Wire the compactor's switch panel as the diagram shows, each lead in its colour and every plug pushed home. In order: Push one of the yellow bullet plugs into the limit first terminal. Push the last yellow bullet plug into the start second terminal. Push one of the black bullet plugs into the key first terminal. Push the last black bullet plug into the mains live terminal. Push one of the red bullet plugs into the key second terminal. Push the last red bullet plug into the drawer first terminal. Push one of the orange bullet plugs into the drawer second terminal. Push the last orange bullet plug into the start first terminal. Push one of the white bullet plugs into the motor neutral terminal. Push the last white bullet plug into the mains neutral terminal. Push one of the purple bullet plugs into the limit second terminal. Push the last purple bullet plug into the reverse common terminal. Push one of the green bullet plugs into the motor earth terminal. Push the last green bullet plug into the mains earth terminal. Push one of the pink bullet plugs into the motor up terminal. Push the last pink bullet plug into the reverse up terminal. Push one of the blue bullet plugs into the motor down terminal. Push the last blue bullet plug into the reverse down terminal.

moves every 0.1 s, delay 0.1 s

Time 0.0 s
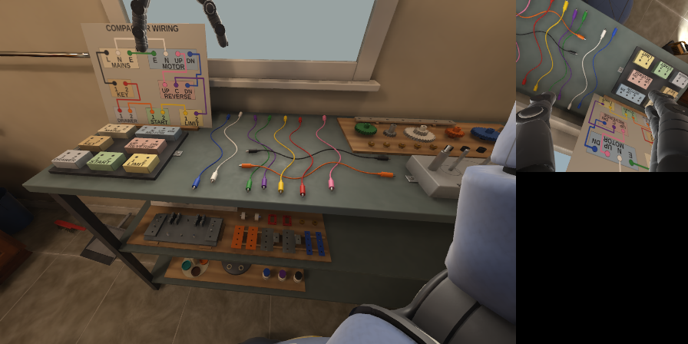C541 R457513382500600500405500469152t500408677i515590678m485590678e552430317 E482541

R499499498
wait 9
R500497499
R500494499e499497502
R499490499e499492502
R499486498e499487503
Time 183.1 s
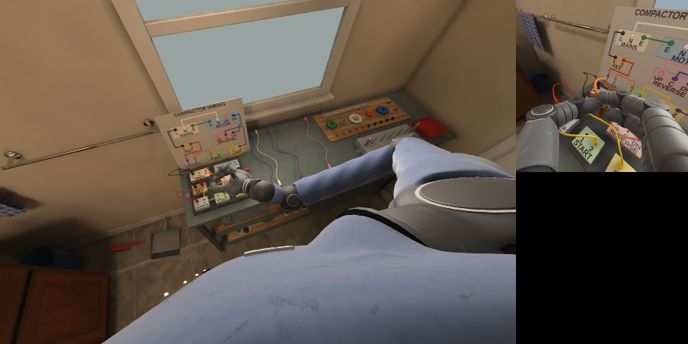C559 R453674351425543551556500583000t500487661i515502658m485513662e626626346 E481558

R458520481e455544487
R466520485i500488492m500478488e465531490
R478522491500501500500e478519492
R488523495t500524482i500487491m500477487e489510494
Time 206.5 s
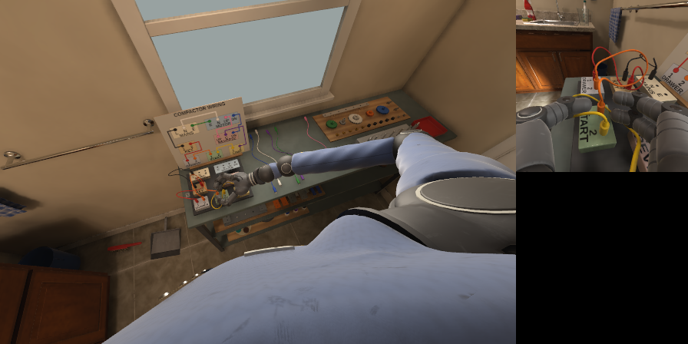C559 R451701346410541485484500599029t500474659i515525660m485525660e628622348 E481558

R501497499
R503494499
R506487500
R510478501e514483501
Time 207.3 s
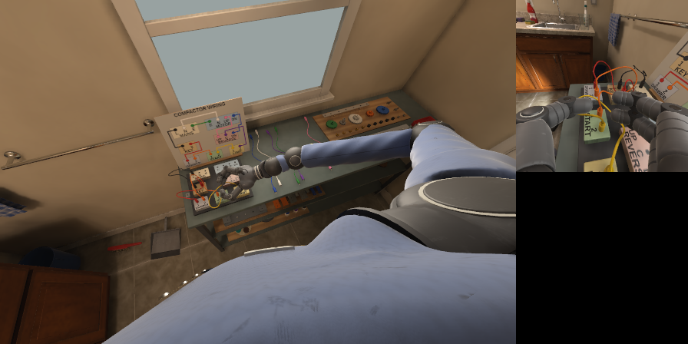C559 R458686347410542486483497599028t500474659i515524660m485525660e636612348 E481558

R514476503522488498500
R515487503529484497500
R515493503532481497500
R516495504533479497500e505476508
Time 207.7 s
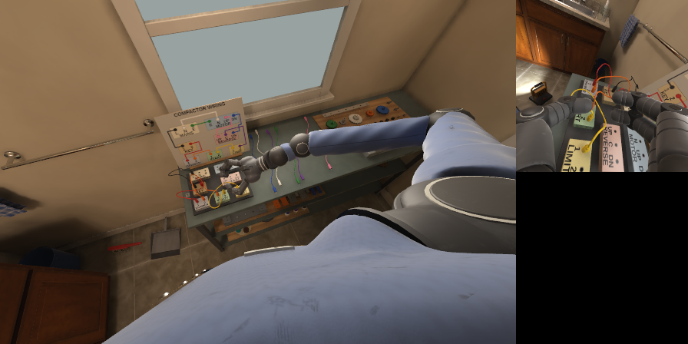C559 R464678348415550486464464586028t500474659i515524660m485525660e641602350 E481558

R516495504533478496500e504475509
R516495504532477496500e503477508
R515495504530476496500
R516496504530475496500
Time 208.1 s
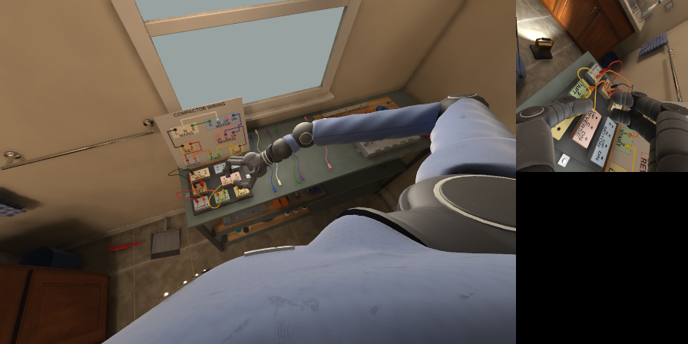C559 R472676351422561486440433544028t500474659i515524660m485525660e643592353 E481558

R516495503529474496500
R516495504529472495500
R515495504528472495500
R515495504527471496500e498480508
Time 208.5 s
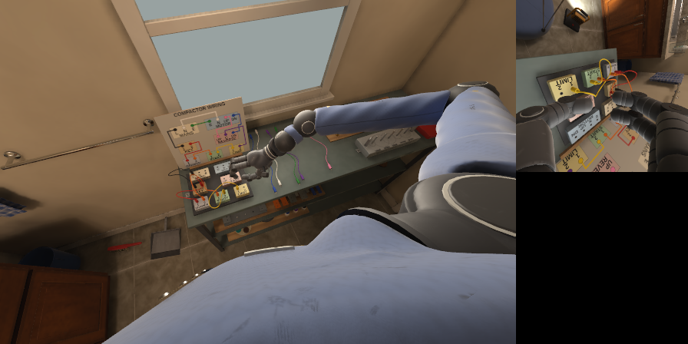C559 R479675353431572486430430486028t500474659i515524660m485525660e643585356 E481558

R516496503525470496500
R516495504525469495500
R516496504524468495500
R515496504522468495500
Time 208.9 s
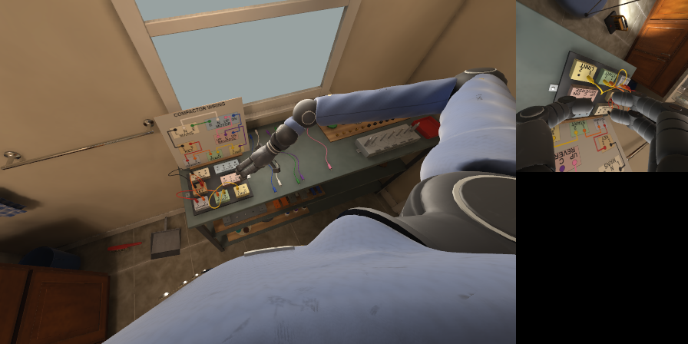C559 R487674355442580487445449434028t500474659i515524660m485525660e642578359 E481558

R515497504521467495500e494485509
R516500504520467495500e492485509
R518504504519466495500
R519508505518465495500
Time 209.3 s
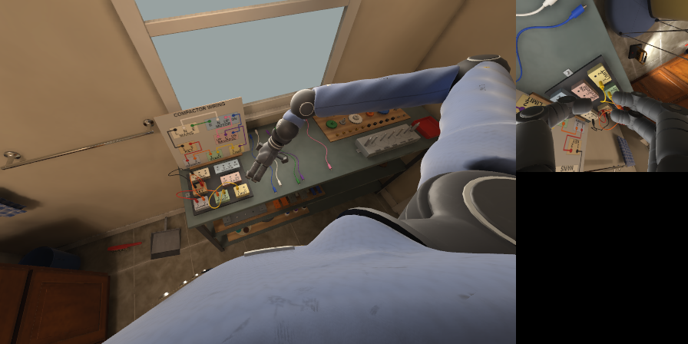C559 R494674357452587488478475406028t500474659i515524660m485525660e640572363 E481558

R519510505517464494500
R519511505515464494500
R519511505514464494500e491493508
R519511505513463495500e492492507
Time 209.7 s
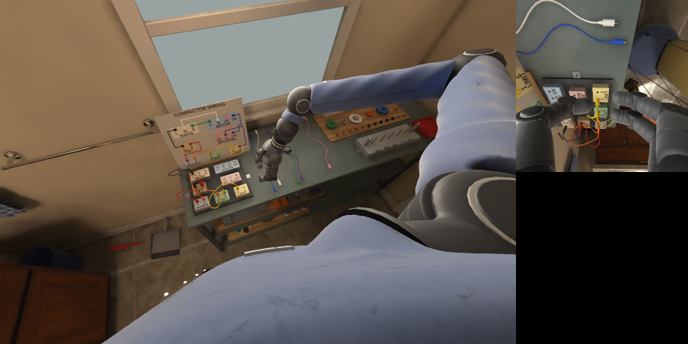C559 R504679360466593488536501407028t500474659i515524660m485525660e637570365 E481558

R519511505512462495500e492493507
R520511505510462494500
R520511504509462494500
R519510505508462494500
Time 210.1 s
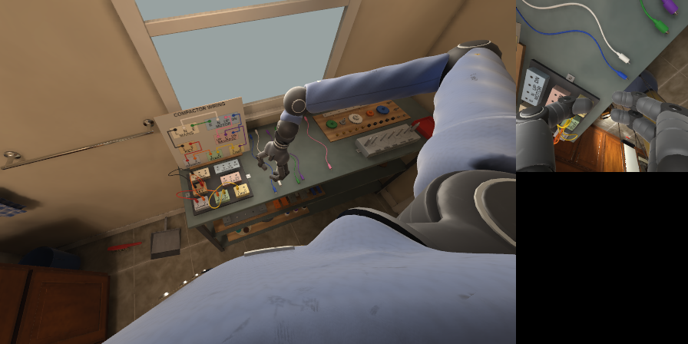C559 R513684363480597489580510441028t500474659i515524660m485525660e633567369 E481558

R519511505507462494500
R519511505505461494500e488494509
R518513504504463494500
R516515504503466494500
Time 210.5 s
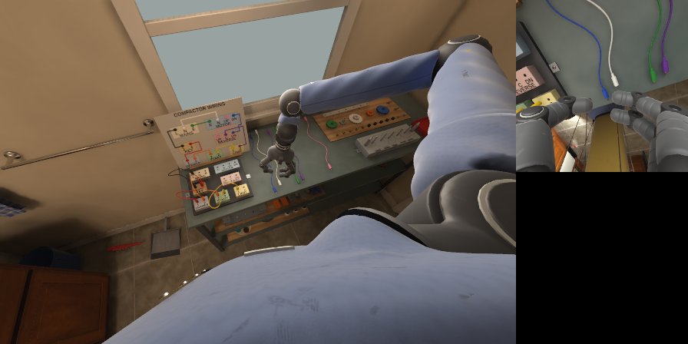C559 R521689365491599490599507488028t500474659i515524660m485525660e628565372 E481558

R513520502501473495500
R509525501500482497500
R505529500500490498500
R501530499
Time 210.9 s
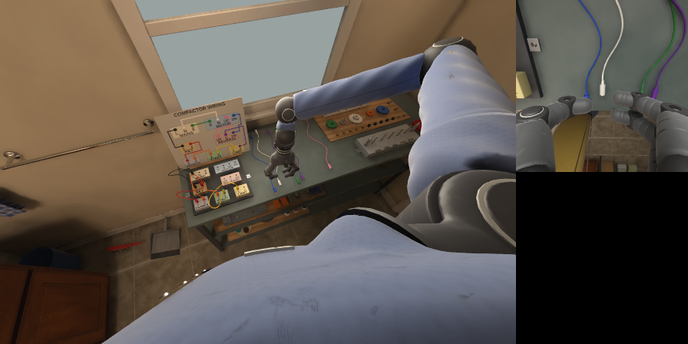C559 R528700367502600491595501530028t500474659i515524660m485525660e624568375 E481558

R499526499e496513500
R500518499e499508499
R500509499
R499502499
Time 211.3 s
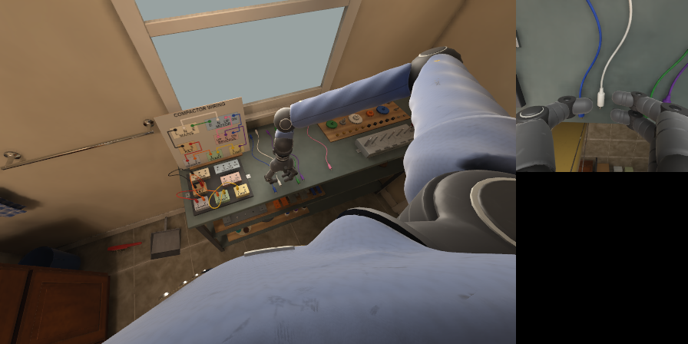C559 R528710367503600491595500532028t500474659i515524660m485525660e620574375 E481558

hold
hold
R497503504501499500500t500504500i500496500m500496500
R494507508i500495500m500495500
R495505506t500504500m500495500
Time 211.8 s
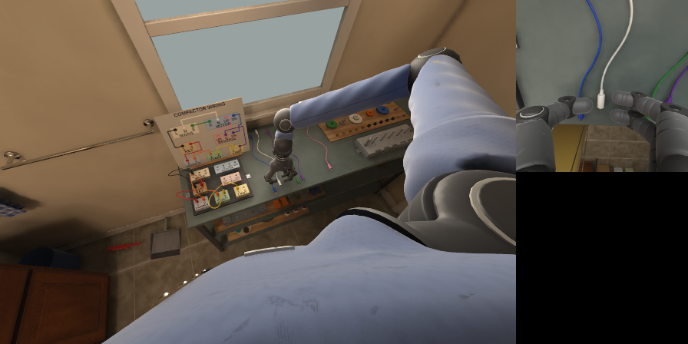C559 R527712368503600492595500532026t500475658i515523660m485524660e620574375 E481558

R498502501t500503500i500495500m500495500
R500505499t500503500i500495500m500495500
R500510498t500503500i500495500m500495500
R499507499t500503500i500495500m500495500
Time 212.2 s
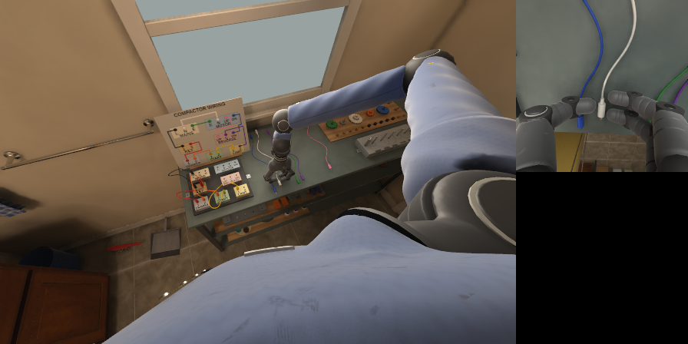C559 R526714370503600492594500533016t500479659i515518660m485518660e618576376 E481558

Rt500504500i500495500m500495500
R499499499t500504500i500495500m500495500
Rt500504500i500495500m500495500
Rt500499500i500495501m500500499
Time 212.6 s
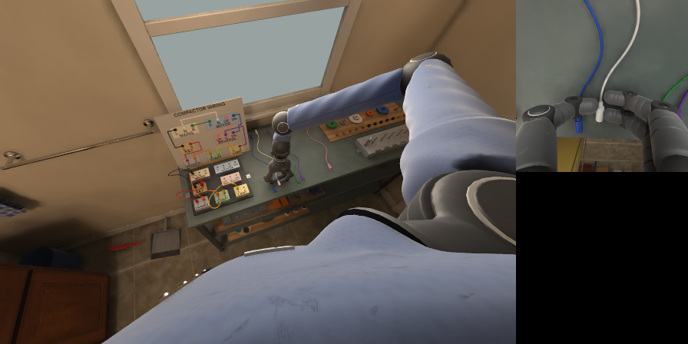C559 R526717370503600492594500533006t500484659i515511660m485512660e618577376 E481558

Ri500495500m500501499
Ri500495500
Rt500504498i500498499m500497499
Ri500499499
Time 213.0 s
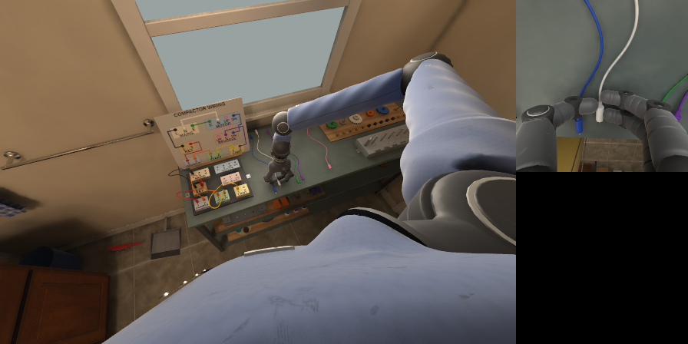C559 R526717370503600492595500533004t500483659i515506660m485513660e618577376 E481558

hold
Rt500504498i500499499m500497499
Rm500496499
Rt500505498i500498499
Rm500495498
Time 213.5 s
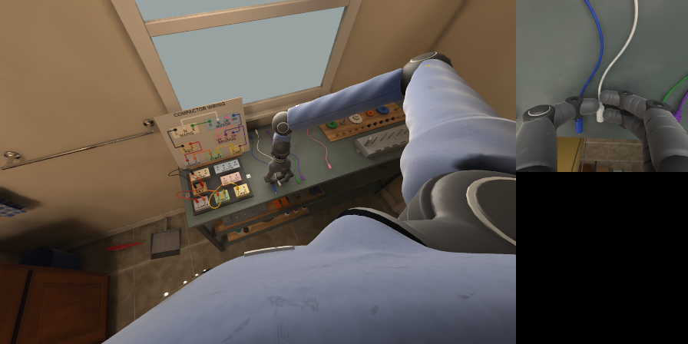C559 R526717370503600492594500533002t500485658i515505659m485512660e618577376 E481558

Rt500506497i500497498
Rt500506497m500494498
hold
Rt500507496i500496498m500493497
hold
Rt500508496i500495498m500492497
hold
R499498499t500509495i500495497m500491496
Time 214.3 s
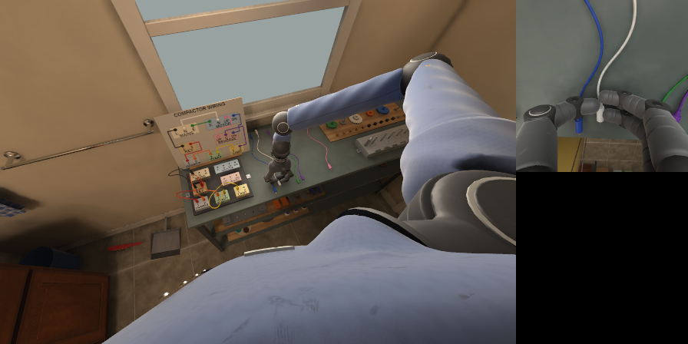C559 R526717370503600492594500533000t500485659i515504659m485512660e618577376 E481558

R499495499t500510495i500495497
R499491499t500511494i500494496m500490495
R499484499501501500500
R499477501501503500500
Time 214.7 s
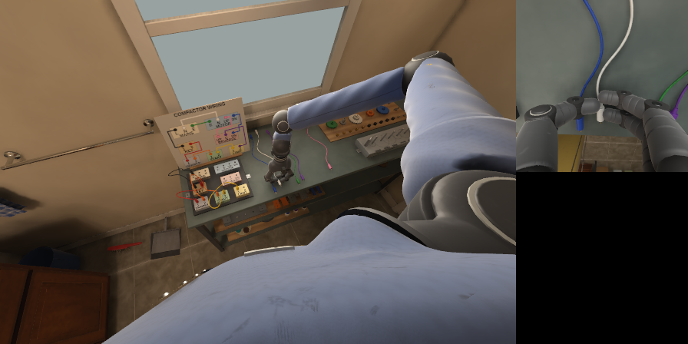C559 R526714370503600492595500533000t500486659i515504659m485512661e618576376 E481558

R497471506501510499500
R495469512502518498500e503485502
R492468520504526498500t500512493i500493496m500489495e499482504
R491467525505533497500t500513492i500492495m500487494
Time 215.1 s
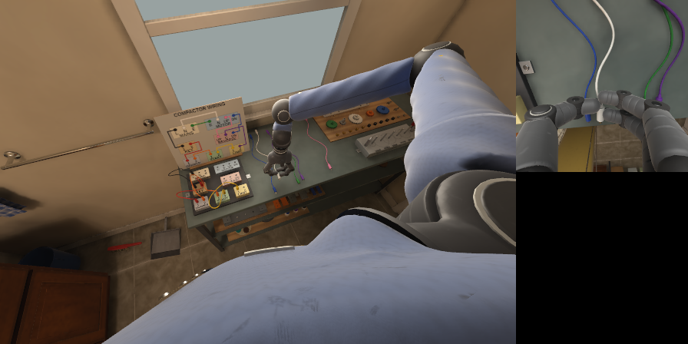C559 R525702374502600495599498514000t500486659i515503659m485512661e620571376 E481558

R490466528505537497500t500514491
R490466528505538498500i500492495m500486493
R489466529506539499500t500515491i500491495
R490468527505538499500t500515490i500491494m500485492
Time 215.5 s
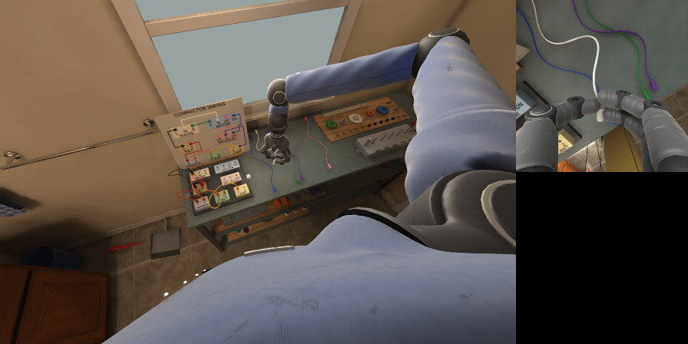C559 R521688387504600500591497459000t500486659i515502659m485512661e618564378 E481558

R491471524504539500500t500516490e495488504
R493476519503539501500t500516489i500490494m500484492e496487503
R495481514502539501500t500517489e496476504
R496486509500538502500e496467504
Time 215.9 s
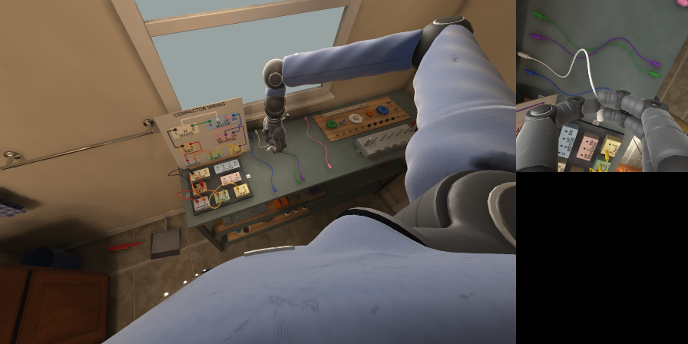C559 R518678396504600503560500420000t500487659i515502659m485512661e616559380 E481558

R497489506498538502500t500518488i500489493m500483491
R498491505497538502500e501483500
R499492505497539502500t500519487i500488492m500482490e504490499
R499491505497539502500
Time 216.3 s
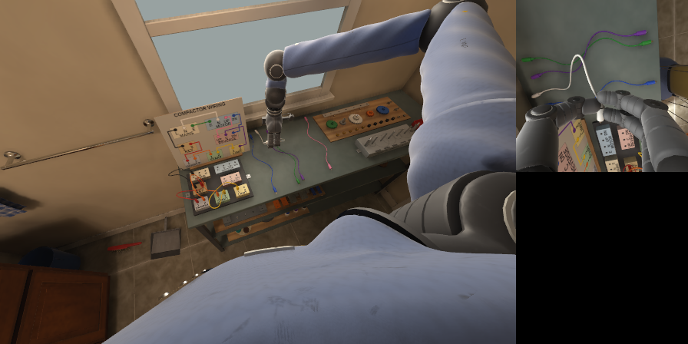C559 R517673400501600498499498400000t500487660i515502659m485512661e614548381 E481558

R499492504496539501500t500520486i500487491m500481489
R498491505495539500500e504503498
R497491505495538500500
R498491505495538499500t500521485m500480489e501488500
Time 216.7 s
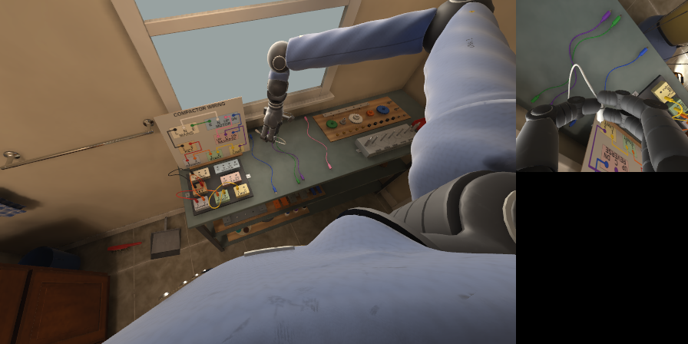C559 R516669403496600492444492417000t500487660i515502659m485512661e616548380 E481558

R499492505495539498500
R497490505494539498500t500522484i500486490m500479488
R499493504494538498500
R499491505494538497500e504504499
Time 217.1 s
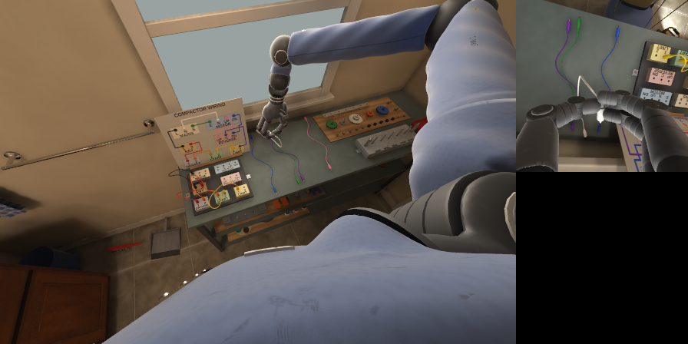C559 R516668405493599487411488456000t500487660i515502659m485512661e617547380 E481558

R498492504493538496500
R497491505493538496500e498490501
R498488505493537496500e500488500
R498483505493536496500e503496498
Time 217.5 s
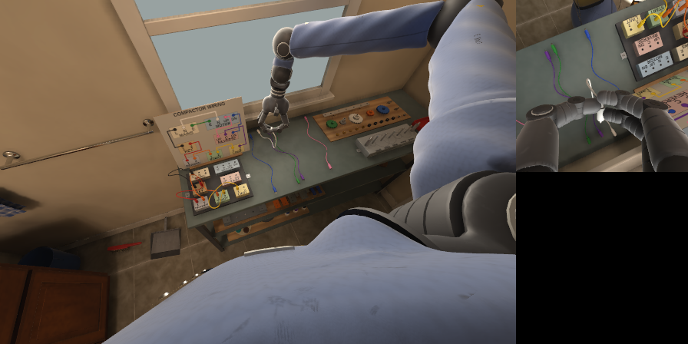C559 R515663408489598482402492519000t500487660i515502659m485512661e618545379 E481558

R500475504494533497500e510499495
R502465505496529499500e514485492
R503457505498524500500e515476490
R502455505499521501500e515479489
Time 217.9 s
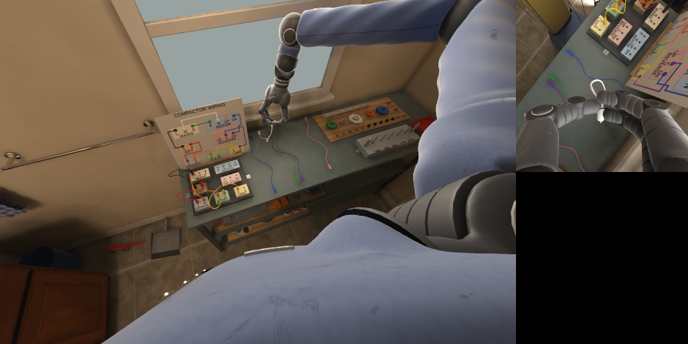C559 R515653410483597481421498562000t500487660i515502659m485512661e622543377 E481558

R502453503498520501500e517486488
R503446505498521502500e520486486
R505448500498521503500e526490482
R509456490498519504500e533495477
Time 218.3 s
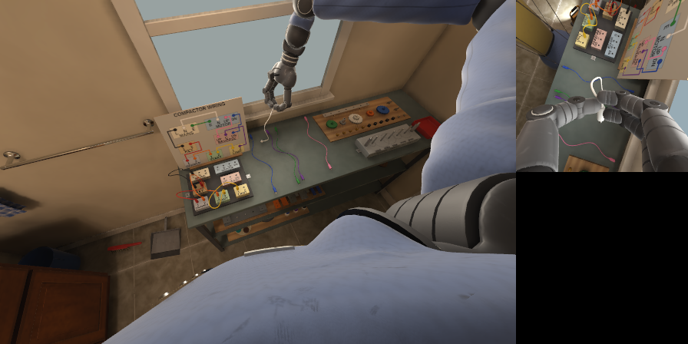C559 R516633413476596485441498581000t500487660i515502659m485512661e630533371 E481558

R513468479499517506500
R515482468500514509500
R513497463500511511500
R504511466500510512500
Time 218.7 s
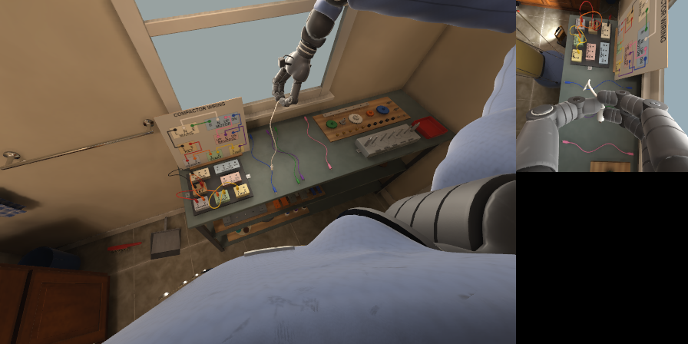C559 R522619404462592492466494594000t500487660i515502659m485512661e646534359 E481558

R490524473500509512500
R475535484500509513500
R466542492500509513500
R463546494500509514500
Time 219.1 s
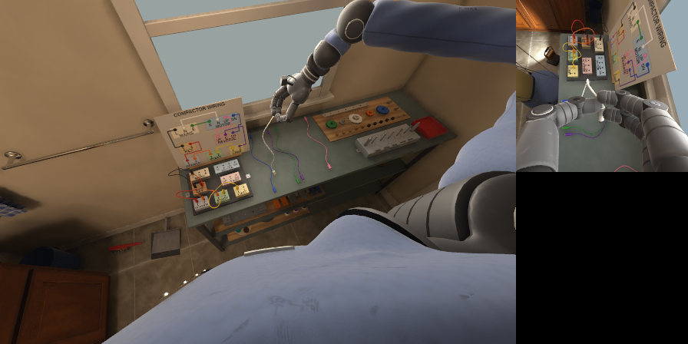C559 R515630395446584499481490598000t500487660i515502659m485512661e658544348 E481558

R463547494500509514500
R463547494500509514500
R463546495500508514500e493532505
R463546495499508515500e489533507
